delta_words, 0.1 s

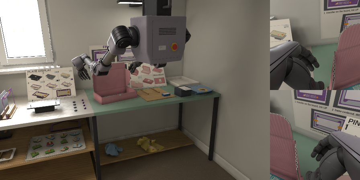R -51 400 1972, -42 87 -26, -52 1 85, 34, tips 15 22 124, 23 71 125, 5 71 125, -13 71 122, -33 72 109. L -422 400 1748, 43 87 25, 51 -1 -86, 34, tips 15 -22 124, 23 -71 126, 5 -71 125, -13 -71 122, -33 -72 110. Base. Camera 610, -1 29 96, 100 2 0

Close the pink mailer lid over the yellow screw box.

R left 6 near 5 tipnear 1 tipleft 2t500500500i500500500m500500500r500500500l500500500 L right 5 down 1 away 9 tipaway 3 tipright 3 open 1t500500500i500500500m500500500r500500500l500500500 B500500500
